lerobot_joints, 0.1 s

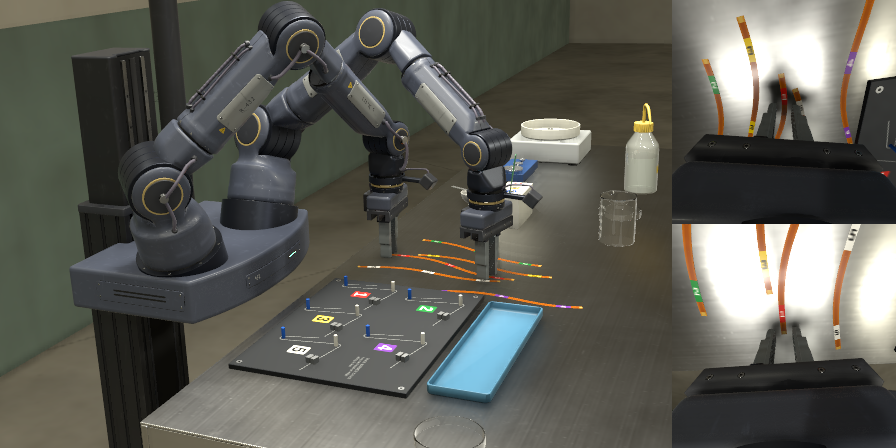R joints -44 60 7 93 -26 47 68, 348 145 862, 0 0 -100, 4 -100 0, 24. L joints -16 57 -4 76 -20 54 12, 563 84 862, 1 0 -100, -23 -97 0, 21. Torso joints 517. Base. Camera 1001 -1479 1454, -41 86 -29, 91 41 -4
{"right_j1.pos": -44.4, "right_j2.pos": 59.5, "right_j3.pos": 6.6, "right_j4.pos": 92.5, "right_j5.pos": -26.3, "right_j6.pos": 46.8, "right_j7.pos": 67.6, "right_grip.pos": 22, "left_j1.pos": -15.5, "left_j2.pos": 56.7, "left_j3.pos": -4.1, "left_j4.pos": 75.6, "left_j5.pos": -20.1, "left_j6.pos": 53.7, "left_j7.pos": 12.3, "left_grip.pos": 19, "t1.pos": 517.4, "forward.pos": 0.0, "left.pos": 0.0, "turn_left.pos": 0.0}

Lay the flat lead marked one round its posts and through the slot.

{"right_j1.pos": -44.3, "right_j2.pos": 59.7, "right_j3.pos": 6.7, "right_j4.pos": 92.3, "right_j5.pos": -26.2, "right_j6.pos": 46.9, "right_j7.pos": 67.5, "right_grip.pos": 22, "left_j1.pos": -15.5, "left_j2.pos": 56.9, "left_j3.pos": -4.1, "left_j4.pos": 75.4, "left_j5.pos": -20.1, "left_j6.pos": 53.9, "left_j7.pos": 12.2, "left_grip.pos": 19, "t1.pos": 516.6, "forward.pos": 0.0, "left.pos": -0.1, "turn_left.pos": 0.0}
